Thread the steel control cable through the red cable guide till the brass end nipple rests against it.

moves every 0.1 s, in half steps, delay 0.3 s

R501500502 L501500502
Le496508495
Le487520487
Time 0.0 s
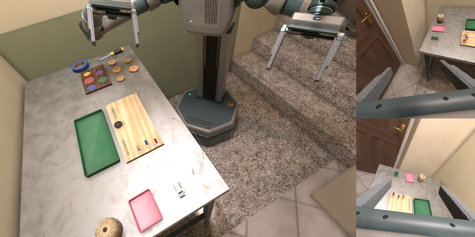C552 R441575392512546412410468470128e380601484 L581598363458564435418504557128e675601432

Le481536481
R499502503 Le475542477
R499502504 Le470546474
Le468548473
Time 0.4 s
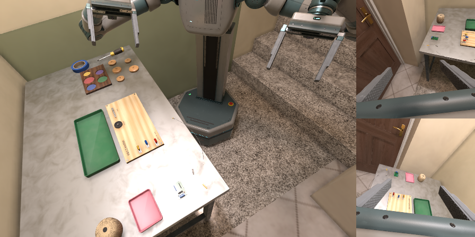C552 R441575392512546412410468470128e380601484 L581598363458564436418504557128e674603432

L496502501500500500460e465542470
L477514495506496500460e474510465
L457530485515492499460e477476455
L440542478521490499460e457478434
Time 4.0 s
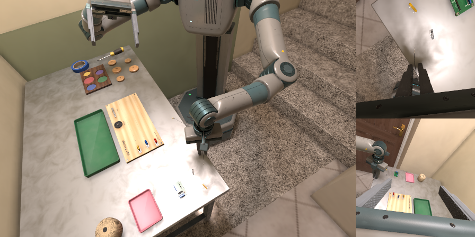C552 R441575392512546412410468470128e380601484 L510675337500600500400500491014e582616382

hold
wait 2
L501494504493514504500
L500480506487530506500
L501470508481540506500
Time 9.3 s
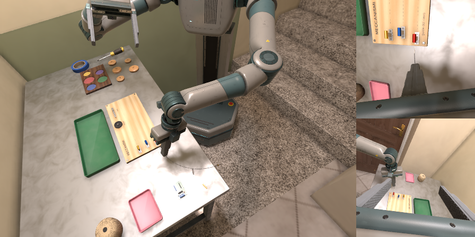C552 R441575392512546412410468470128e379601484 L470668334473595485574530560000e565602380

L495500510
L495500510
L493500511
L494500513
L492500520
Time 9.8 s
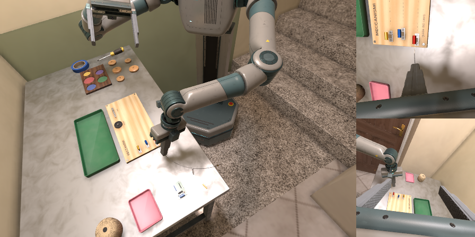C552 R441575392512546412410468470128e379601484 L469667335473595485574531560000e565602380

L491500524503498501500
L487500530500502500500
L483500531498506501500
L480500534495512497500
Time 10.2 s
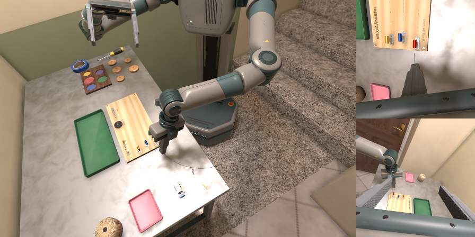C552 R441575392512546412410468470128e379601484 L468667337473595485574530560000e564602380

L480498534495512497500
L485498524497510497500
hold
L499500504
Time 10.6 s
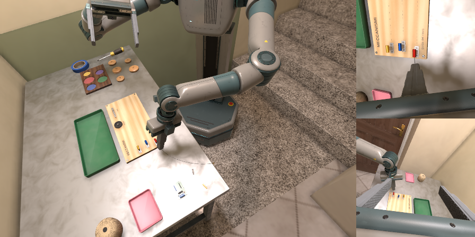C552 R441575392512546412410468470128e379601484 L465667342473595485576531557000e563603381

hold
hold
L501500502498500501524
hold
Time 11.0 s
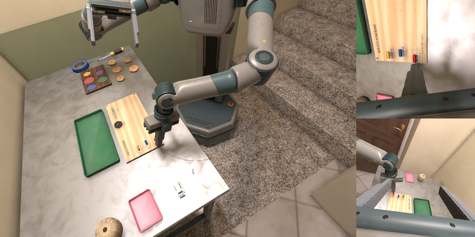C552 R441575392512546412410468470128e379601484 L463667344473595485579531554000e562602381

hold
hold
L497500509497502499500
L487498525494504496500
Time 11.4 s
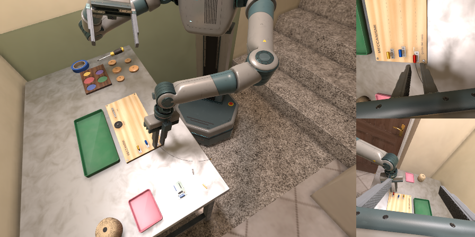C552 R441575392512546412410468470128e379601484 L463667344473595484579531553024e562602381

L478500541491508492500
L475502546489508493500
L476506542489508493500
L479508539489508493500
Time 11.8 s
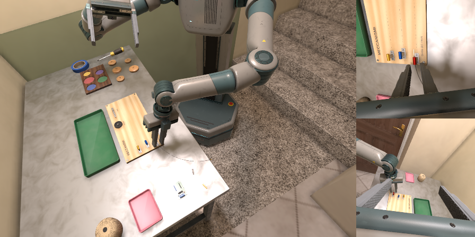C552 R441575392512546412410468470128e379601484 L462667347474595483580531552024e561602381

L483508531
L492506520
hold
hold
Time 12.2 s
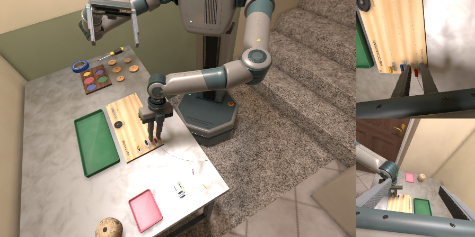C552 R441575392512546412410468470128e379601484 L457668354477595478584531546024e557602382

hold
hold
L501500502500500500476
hold
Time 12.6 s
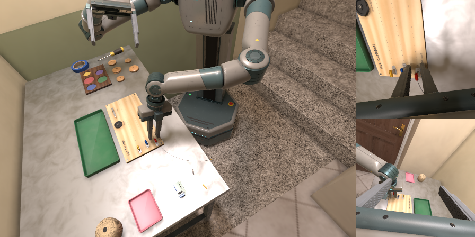C552 R441575392512546412410468470128e379601484 L457668355478595477584530545024e556602382

hold
hold
L492500520499504498500
L475500551501508497500
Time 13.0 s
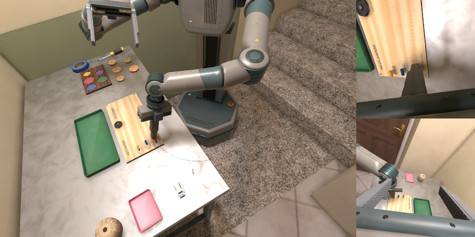C552 R441575392512546412410468470128e379601484 L457668355478595478584530545000e555602382

L459500587503516495500
L454500610503524495500
L460500621500534494500
L469502622497540492500
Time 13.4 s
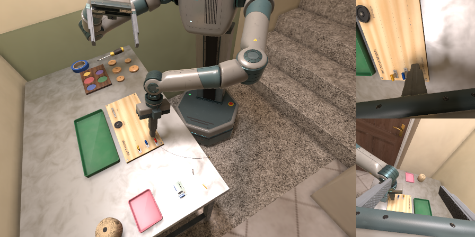C552 R441575392512546412410468470128e379601484 L454668360478595478586529543000e554601383

L480502618496544493500
L492502608494546494500
L505502597494546494500
L514504588494546494500
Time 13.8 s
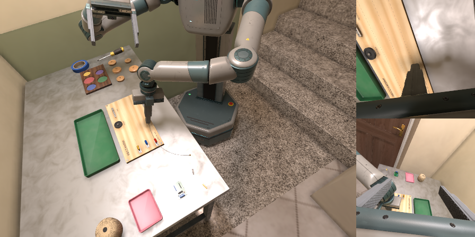C552 R441575392512546412410468470128e379601484 L447668380478596482593526525000e547601385

L523506581494546494500
L529506575492546494500
L532506572492546494500
L536506570492546494500
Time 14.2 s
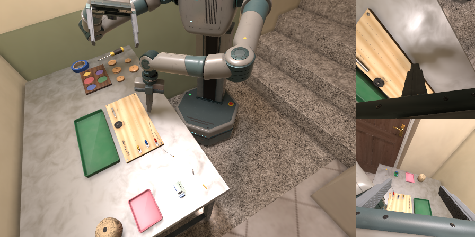C552 R441575392512546412410468470128e379601484 L448669397477596484597523497000e545601386

L538506570492542494500
L535506562494536496500e508500497
L530506551496528495500e506502498
L521504537497518497500e504504499
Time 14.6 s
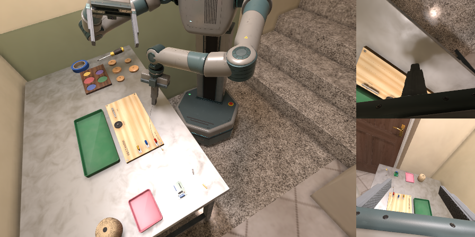C552 R441575392512546412410468470128e379601484 L453670409476596485593519469000e546600385

L512502523499510498500e500502500
Le500500500
L504500505500502500500
L503500501
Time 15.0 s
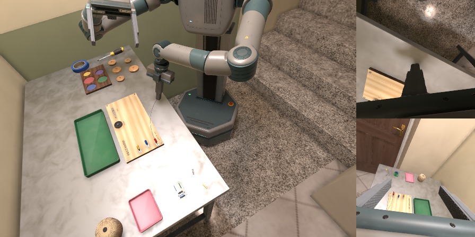C552 R441575392512546412410468470128e379601484 L458670417476596486588516454000e547600384

hold
hold
L501502502500500500530
hold
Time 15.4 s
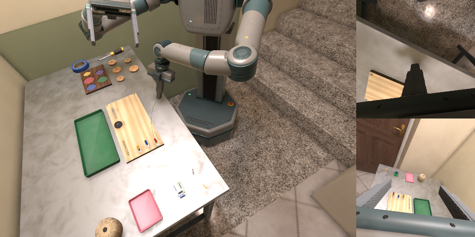C552 R441575392512546412410468470128e380601484 L458670418475596486587516453000e547599384

hold
hold
L508480504
L518444511
L533410517499500503540
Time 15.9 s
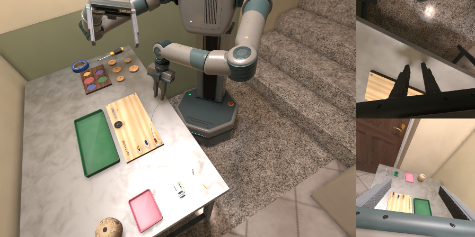C552 R441575392512546412410468470128e379601484 L458670418476596487587516453030e547600384

L543396522496500508540
L549396526495500510540
L551398527495500510540
L544416523496500508529
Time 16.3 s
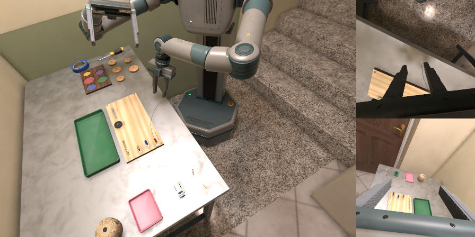C552 R441575392512546412410468470128e379601484 L460663419475596486587516453060e549595383

L528450514497500505500
hold
hold
hold
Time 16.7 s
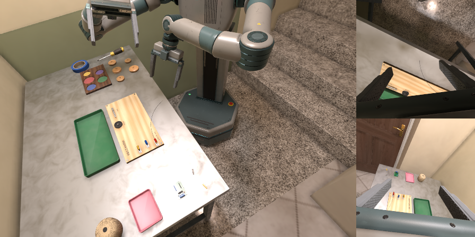C552 R441575392512546412410468470128e379601484 L469644424469593483586520453128e555583380

L501500502
hold
hold
hold
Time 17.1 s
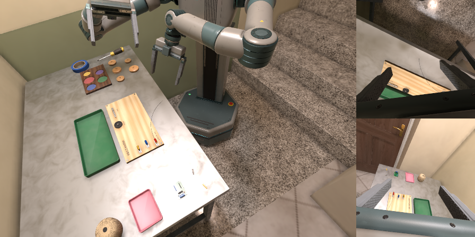C552 R441576392512546412410468470128e379601484 L470643424468593483586521453128e555583380

hold
hold
hold
hold
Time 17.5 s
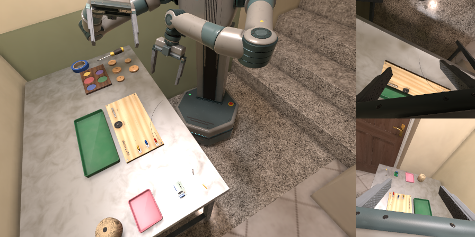C552 R441575392512546412410468470128e380601484 L470643424468593483586520453128e555583380

hold
hold
